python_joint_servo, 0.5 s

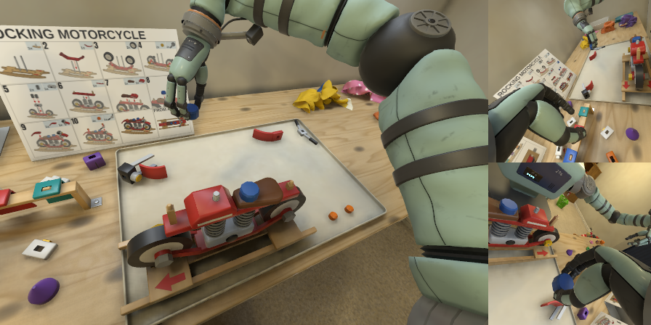R joints 125 53 -95 65 -64 110 57, 570 -109 230, 0 0 -100, -57 82 0, 24, tips 12 20 105, 20 57 106, 5 58 105. L joints 69 81 -9 93 155 -116 39, 503 298 285, -24 -24 -94, -71 71 0, 16, tips 13 -20 104, 13 -59 105, 5 -37 62. Torso joints 116. Base. Head -25 31. Camera 236 -37 454, 58 -37 -73, -41 -90 13
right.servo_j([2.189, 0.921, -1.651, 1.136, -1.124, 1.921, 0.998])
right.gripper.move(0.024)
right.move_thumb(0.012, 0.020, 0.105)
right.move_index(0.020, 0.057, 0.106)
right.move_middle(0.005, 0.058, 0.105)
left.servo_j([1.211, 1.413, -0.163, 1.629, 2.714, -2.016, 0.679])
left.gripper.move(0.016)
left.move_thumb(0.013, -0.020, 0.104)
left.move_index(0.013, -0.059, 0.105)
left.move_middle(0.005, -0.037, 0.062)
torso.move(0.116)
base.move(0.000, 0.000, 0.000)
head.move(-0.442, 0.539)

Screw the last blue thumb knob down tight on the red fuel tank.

right.servo_j([2.204, 0.916, -1.653, 1.118, -1.130, 1.951, 0.987])
right.gripper.move(0.010)
right.move_thumb(0.013, 0.034, 0.101)
right.move_index(0.019, 0.049, 0.104)
right.move_middle(0.005, 0.053, 0.103)
left.move_middle(0.005, -0.036, 0.062)
